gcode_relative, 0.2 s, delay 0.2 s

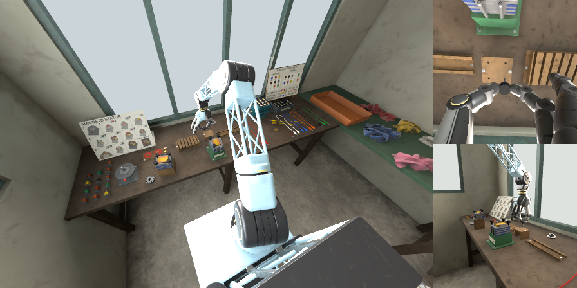R 848 -105 118, 0 0 -100, 6 100 0, 20, tips 0 -23 175, 30 96 175, 0 20 177, -30 97 176. Camera 11 171 925, 59 -27 -76, -42 -91 0

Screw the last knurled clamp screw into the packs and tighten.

G91 G1 X-8.3 Y0.2 Z32.1 A0.0 B0.0 C0.0 S5.1
